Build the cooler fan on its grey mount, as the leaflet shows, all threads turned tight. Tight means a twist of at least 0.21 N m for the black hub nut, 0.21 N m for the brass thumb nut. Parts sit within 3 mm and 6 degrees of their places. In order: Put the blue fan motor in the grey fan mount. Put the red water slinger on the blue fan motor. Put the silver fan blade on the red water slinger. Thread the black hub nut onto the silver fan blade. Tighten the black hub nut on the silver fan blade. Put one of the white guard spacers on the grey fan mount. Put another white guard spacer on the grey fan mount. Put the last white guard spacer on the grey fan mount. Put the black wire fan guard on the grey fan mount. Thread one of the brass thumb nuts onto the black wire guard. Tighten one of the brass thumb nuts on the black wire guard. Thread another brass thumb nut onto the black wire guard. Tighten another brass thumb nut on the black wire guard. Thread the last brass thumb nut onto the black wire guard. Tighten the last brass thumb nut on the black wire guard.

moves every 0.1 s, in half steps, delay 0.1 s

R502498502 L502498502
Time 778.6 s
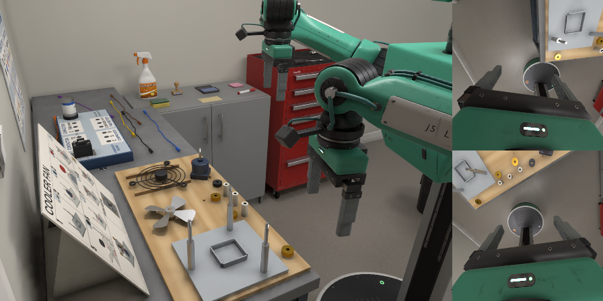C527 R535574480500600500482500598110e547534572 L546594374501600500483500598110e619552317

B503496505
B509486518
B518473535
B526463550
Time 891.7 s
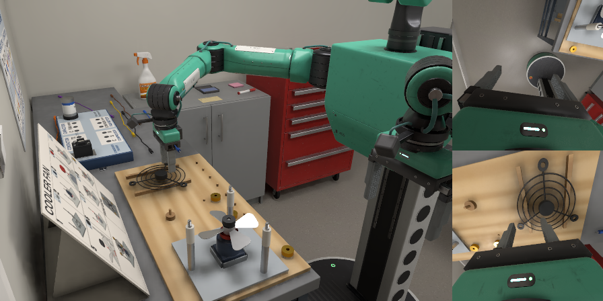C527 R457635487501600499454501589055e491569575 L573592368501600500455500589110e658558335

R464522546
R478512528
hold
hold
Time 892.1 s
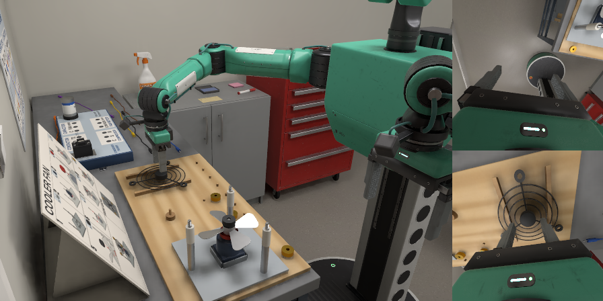C527 R451639494500600499454501589055e492571578 L573592368501600500455500589110e658558335

R502498501
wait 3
R503498499
hold
hold
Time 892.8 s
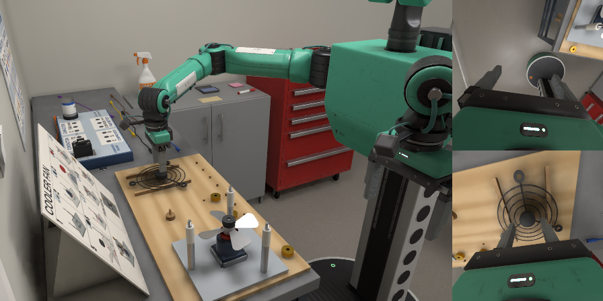C527 R451639493500600499454501589055e492571578 L573592368501600500455500589110e658558335

hold
R503516503
R503532503
R503538503
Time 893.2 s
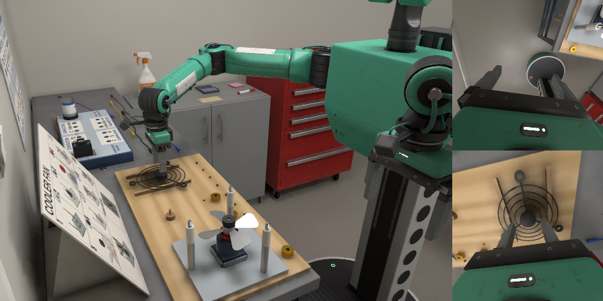C527 R452641493500600499454501589055e492573578 L573592368501600500455500589110e658558335

R502532501
R502520501e496500490
Re497496492 Le496504498
hold
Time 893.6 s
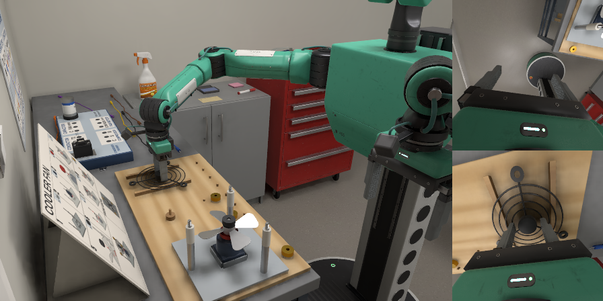C527 R452647494500600499454501589055e492573577 L573592368501600500455500589110e658559335

hold
hold
R502498501500500500460
R502498501500500500460
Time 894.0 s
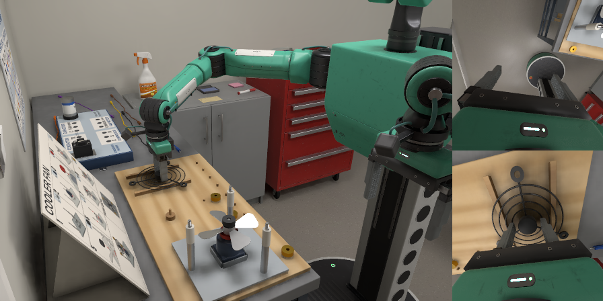C527 R452647493500600499454501589044e492573577 L573592368501600500455500589110e658559335

R502498501500500500460
R502496501500500500490
R502496501500500500490
R502498501500500500490
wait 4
R502478501
